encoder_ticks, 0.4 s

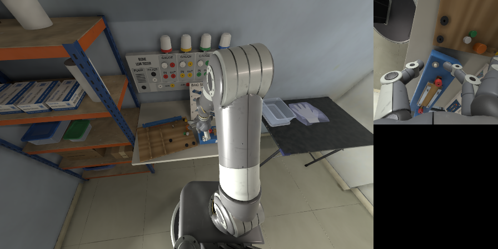R joints -23 24 -15 123 -1 38 -36, 496 67 961, 1 -2 -100, 89 46 0, 47, tips 0 -41 176, 30 124 157, 0 29 178, -30 125 157. Torso joints 821. Base. Camera 15 158 1683, 61 1 -79, 2 -100 0
1789,2325,1876,3450,2041,2485,1638,47,0,-41,176,30,124,157,0,29,178,-30,125,157,821,0,0,2048

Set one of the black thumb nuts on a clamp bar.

1749,2327,1905,3458,2039,2468,1654,25,0,-31,175,30,122,159,0,21,176,-30,123,159,821,0,0,2048
